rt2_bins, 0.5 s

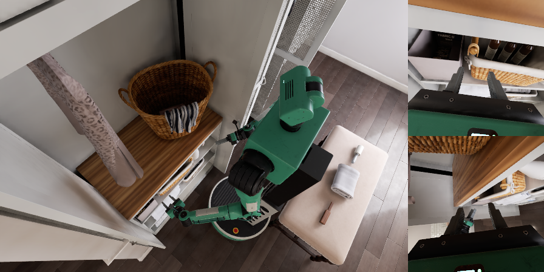R 344 -13 401, 60 71 -38, 5 -50 -86, 50. L 404 437 216, 86 -10 -50, -12 -99 0, 49. Camera 62 574 1636, 27 -40 -87, -79 -61 3

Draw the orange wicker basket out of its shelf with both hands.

0 142 144 85 59 114 114 140 128 128 128 128 128 128 142
